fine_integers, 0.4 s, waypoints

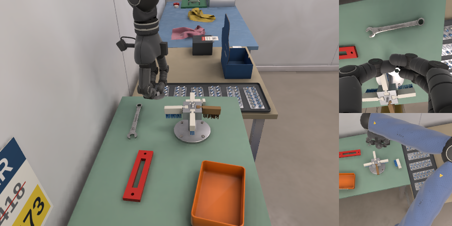R 655 -522 989, 0 1 -100, -55 -83 -1, 0, tips 0 -11 159, 15 -1 157, -15 17 163. Base. Camera 767 70 1360, -20 -78 -59, -96 29 -5
65496,-52215,98921,-29995,9083,76,0,0,-1054,15948,1517,-147,15696,-1517,1667,16285,0,0,0

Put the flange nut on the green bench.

65820,-52625,90341,-29801,9792,-50,0,0,1337,14058,1517,-1432,14697,-1517,-1443,14188,2,-10,-1
